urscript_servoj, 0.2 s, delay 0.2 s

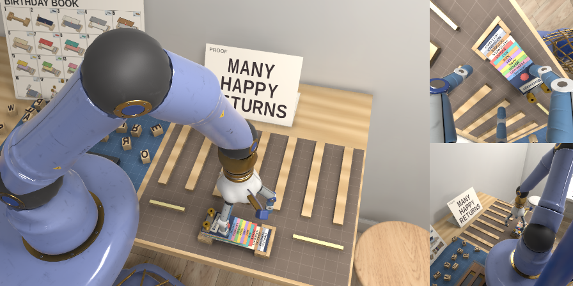R joints 69 38 33 128 -47 27 -122, 332 -226 56, 0 1 -100, -57 82 0, 110, tips 0 -63 147, 54 31 147, -54 32 147. Torso joints 579. Base. Camera -47 -514 896, 46 42 -78, 60 -80 -7
servoj([1.2010, 0.6656, 0.5755, 2.2313, -0.8246, 0.4695, -2.1380])
rq_move(58)
set_thumb([0.000, -0.063, 0.147])
set_index([0.054, 0.031, 0.147])
set_middle([-0.054, 0.032, 0.147])
set_torso([0.579])
set_base([0.000, 0.000, 0.0000])

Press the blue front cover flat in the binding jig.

servoj([1.1876, 0.6759, 0.5638, 2.2257, -0.8343, 0.4632, -2.1273])
rq_move(57)
set_index([0.055, 0.031, 0.147])
set_middle([-0.055, 0.032, 0.146])
